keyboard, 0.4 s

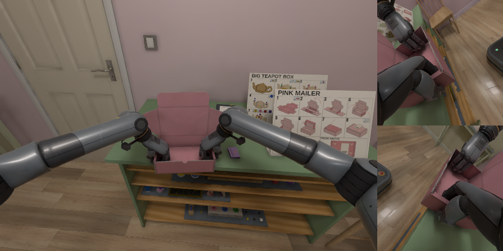R 99 499 468, 16 99 1, -99 16 2, 5, tips 16 37 122, 25 59 123, 6 60 122, -14 61 120. L -129 502 446, -15 99 -1, -99 -15 -7, 5, tips 13 -36 122, 24 -56 124, 6 -58 123, -14 -58 119. Base. Camera 1322, 0 57 82, 100 0 0

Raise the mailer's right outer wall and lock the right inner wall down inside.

R> x5 L> x5 thumb -1 0 0 B 5 0 0.1
